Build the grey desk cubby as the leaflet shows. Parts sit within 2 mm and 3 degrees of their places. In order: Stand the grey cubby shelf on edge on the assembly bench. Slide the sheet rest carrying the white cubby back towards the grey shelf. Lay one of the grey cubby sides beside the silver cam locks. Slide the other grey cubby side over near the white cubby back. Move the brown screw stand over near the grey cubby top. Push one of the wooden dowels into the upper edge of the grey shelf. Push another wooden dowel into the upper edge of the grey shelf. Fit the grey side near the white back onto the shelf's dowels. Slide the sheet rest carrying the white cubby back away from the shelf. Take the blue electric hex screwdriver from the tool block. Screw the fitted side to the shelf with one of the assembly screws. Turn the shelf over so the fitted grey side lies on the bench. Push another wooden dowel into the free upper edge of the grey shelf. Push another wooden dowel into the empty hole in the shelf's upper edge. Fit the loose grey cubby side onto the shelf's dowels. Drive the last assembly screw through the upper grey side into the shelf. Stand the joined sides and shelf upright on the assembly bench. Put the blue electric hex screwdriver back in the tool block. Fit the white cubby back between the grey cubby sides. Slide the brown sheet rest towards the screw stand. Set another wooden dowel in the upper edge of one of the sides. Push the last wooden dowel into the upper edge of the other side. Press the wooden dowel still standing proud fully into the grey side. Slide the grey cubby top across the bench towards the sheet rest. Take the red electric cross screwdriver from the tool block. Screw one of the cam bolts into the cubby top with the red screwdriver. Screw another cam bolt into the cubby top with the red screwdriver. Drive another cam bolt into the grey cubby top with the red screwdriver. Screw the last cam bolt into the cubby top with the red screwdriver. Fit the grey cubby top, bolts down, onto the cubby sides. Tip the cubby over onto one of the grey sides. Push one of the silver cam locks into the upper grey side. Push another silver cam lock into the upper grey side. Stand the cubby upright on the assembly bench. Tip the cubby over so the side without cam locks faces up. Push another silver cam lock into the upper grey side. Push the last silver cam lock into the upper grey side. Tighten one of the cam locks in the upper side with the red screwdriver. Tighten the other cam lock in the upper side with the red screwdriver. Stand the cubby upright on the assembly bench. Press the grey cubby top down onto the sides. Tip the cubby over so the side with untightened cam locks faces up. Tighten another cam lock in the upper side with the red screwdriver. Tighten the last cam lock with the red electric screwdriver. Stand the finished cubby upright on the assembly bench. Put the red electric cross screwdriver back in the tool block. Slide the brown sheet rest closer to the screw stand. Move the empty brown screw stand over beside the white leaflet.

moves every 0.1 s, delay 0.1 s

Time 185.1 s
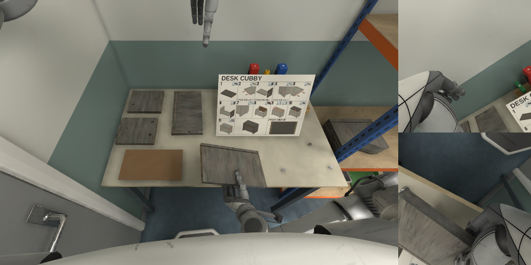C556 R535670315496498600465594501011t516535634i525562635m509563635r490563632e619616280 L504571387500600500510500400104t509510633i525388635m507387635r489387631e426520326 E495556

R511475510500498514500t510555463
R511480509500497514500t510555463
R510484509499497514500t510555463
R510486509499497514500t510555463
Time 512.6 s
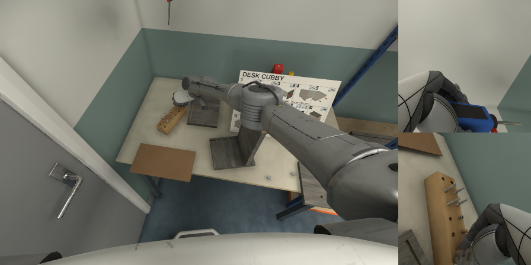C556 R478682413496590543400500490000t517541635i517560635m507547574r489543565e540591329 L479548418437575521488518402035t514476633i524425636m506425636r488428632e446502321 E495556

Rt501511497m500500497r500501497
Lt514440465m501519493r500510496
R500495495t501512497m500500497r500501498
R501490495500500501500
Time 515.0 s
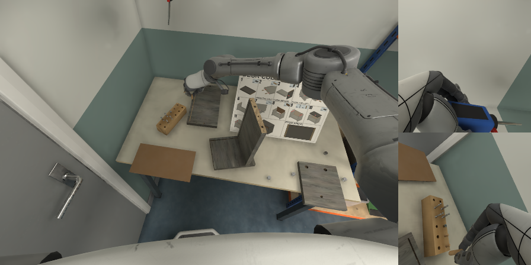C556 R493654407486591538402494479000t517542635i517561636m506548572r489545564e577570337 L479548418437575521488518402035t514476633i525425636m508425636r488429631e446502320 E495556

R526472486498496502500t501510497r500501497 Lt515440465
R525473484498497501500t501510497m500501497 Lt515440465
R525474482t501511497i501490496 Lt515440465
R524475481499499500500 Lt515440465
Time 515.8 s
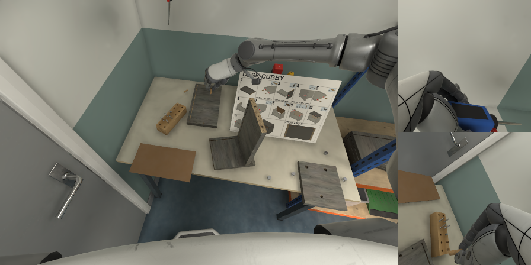C556 R514634394481592535404491474000t517542635i517561636m507549568r489546561e605555329 L479548418437575521488518402035t514476633i525425636m508425636r488429631e446502320 E495556

R524479477500501500500 Lt515440465
R524479477 Lt515440465
R524479476 Lt515440465
R523479476 Lt515440465
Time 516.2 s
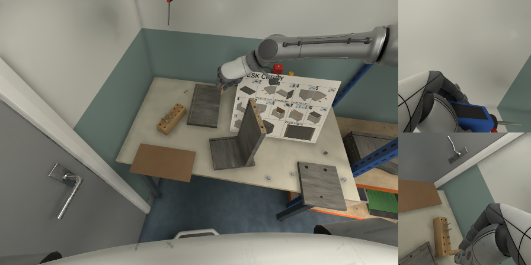C556 R524626385482592535404490475000t517542635i517561636m507549568r489546561e616546322 L479548418437575521488518402035t514476633i524425636m507425636r487429631e446502321 E495556

R523479477500501499500e520483481 Lt515440465
R523479477e519483480 Lt515440465
R524479477e520485477 Lt515440465
R524482476500501499500 Lt515440465
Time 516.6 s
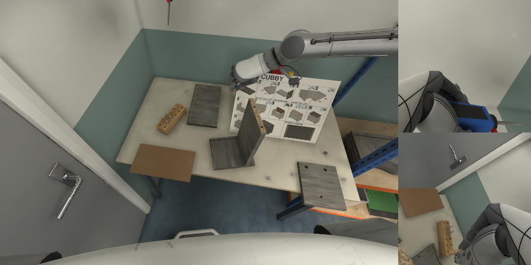C556 R534618377483592536403491476000t517542635i517561636m507549568r489546561e626539312 L479549418437575521488518402035t514476633i524425636m507425636r487429631e446503321 E495556

R523485475500502499500 Lt515440465
R521492475501503498500 Lt515440465
R518499477502503497500t501510497r500501499 Lt515440465
R514504480503503497500t501509497i502491497 Lt515440465
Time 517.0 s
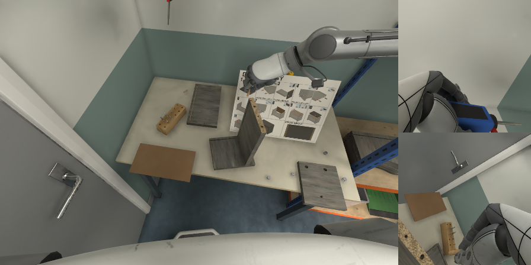C556 R545612367485592537403493478000t517542635i517561636m507549568r489546561e635532301 L479548418437575521488518402035t514476633i524425636m507425636r487429631e445502321 E495556

R510506484502503497500t500506498i501494498m500499501r500500501 Lt515440465
R505505489m500499503r500499503 Lt515440465
R501502494t500506498m500499504r500498504 Lt515440465
Lt515440465
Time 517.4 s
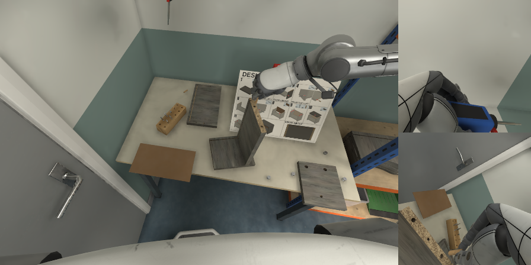C556 R550614362490591540402497482000t517542635i518561636m507548569r489546561e639531295 L479548419437575521488518402035t514476633i524425636m507425636r487429631e445503321 E495556

Lt515440465
Lt515440465
Lt515440465
Lt515440465
R497499499 Lt515440465
R497500499 Lt515440465
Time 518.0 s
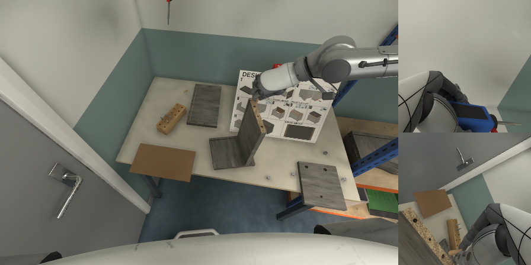C556 R550614361490591540402497482000t517542635i517561636m507548572r489545564e639531295 L479548419437575521488518402035t514476633i524425636m507425636r487429631e445503321 E495556

Rm500500501r500500501 Lt515440465
Lt515440465
Lt515440465
Lt515440465
R499502499502500500500 Lt515440465
R500506500503500501500 Lt515440465
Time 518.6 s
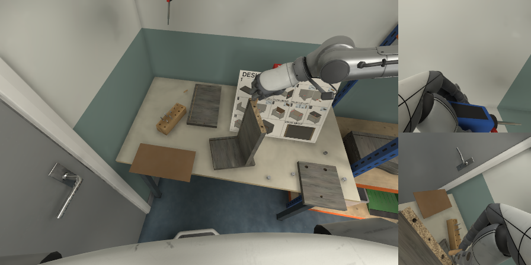C556 R550614361490591540402497482000t517542635i517561636m507548573r489545565e639531295 L479548419437575521488518402035t514476633i524425636m507425636r487429631e445503321 E495556

R500508500502500502500 Lt515440465
R501508499502500502500e499503503 Lt515440465
R500504499 Lt515440465
Lt515440465
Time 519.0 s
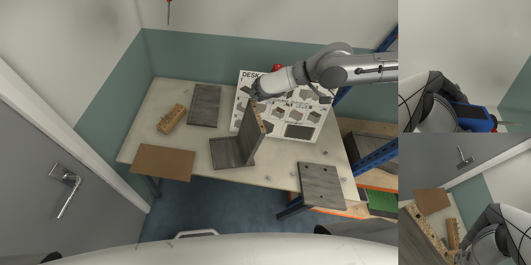C556 R550618362488590543402495482000t517542635i517561636m507548573r489545565e639532295 L479548419437575521488518402035t514476633i524425636m507425636r487429631e445503321 E495556

R498499498 Lt515440465r501508498
Lt515440465
Lt515440465
R499500498 Lt515440465r501509497
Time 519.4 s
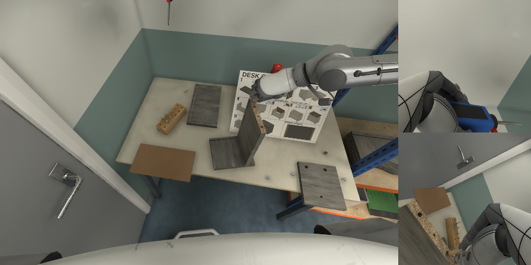C556 R550618362487589544402495481000t517542635i517561636m507548573r489545565e639532295 L479548419437575521488518402035t514476633i524425636m507425636r488429632e445503321 E495556

R498501498 Lt515440465
R498502498 Lt515440465
R498502498 Lt515440465
R498501498 Lt515440465
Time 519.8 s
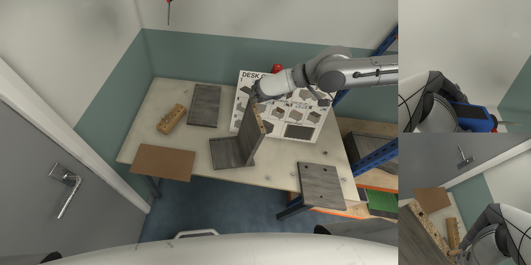C556 R550619362487589543402495482000t517542635i517561636m507548573r489545565e639533295 L479548419437575521488518402035t514476633i524425636m507425636r488429632e445503321 E495556

R498501498 Lt515440465
R499502498 Lt515440465m499520492
R499502498 Lt515440465
R498501498 Lt515440465
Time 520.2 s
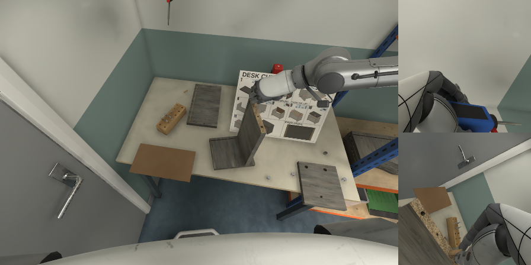C556 R550620362487589543402495482000t517542635i517561636m507548573r489545565e639533296 L479548419437575521488518402035t514476633i524425636m506425636r488429632e445503321 E495556

Lt515440465i497537484
R498501498 Lt515440465
Rt501507498i501492498 Lt515440465
Rt501508498m500500499r500500499 Lt515440465
Rt501509497i502491497m500500498r500501498 Lt515440465
